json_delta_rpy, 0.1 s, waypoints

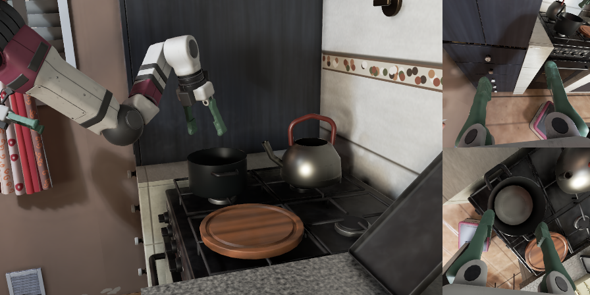R 535 -336 1068, 27 -9 -96, -5 -100 8, 78. L 488 309 1025, 55 -72 -43, -61 -70 37, 100. Camera -336 -926 1326, 81 51 -28, 52 -85 -4

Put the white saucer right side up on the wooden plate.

{"right": {"position": {"x": 1.3, "y": 0.9, "z": -3.4}, "rotation": {"roll": 4.7, "pitch": 0.5, "yaw": -0.9}, "grip": 1.00}, "left": {"position": {"x": -0.4, "y": 0.6, "z": 0.2}}}
